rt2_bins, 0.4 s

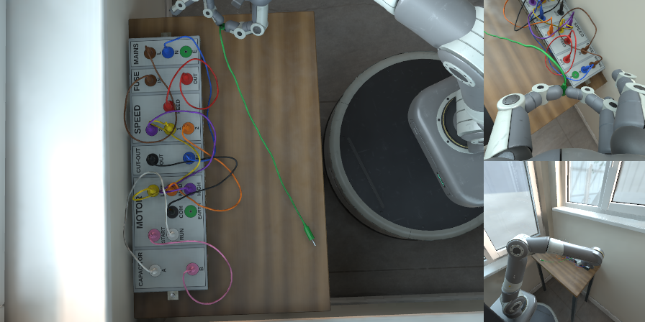R 482 -391 158, 58 20 -79, 54 -82 19, 4, tips 0 -15 159, 30 95 176, 0 12 160, -30 95 176. Base. Camera 614 12 1373, -4 -11 -99, -90 43 -1

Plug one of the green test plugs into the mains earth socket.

0 184 113 125 183 89 124 255 128 128 128 128 128 128 128 128 128 128 128 128 128 128 128
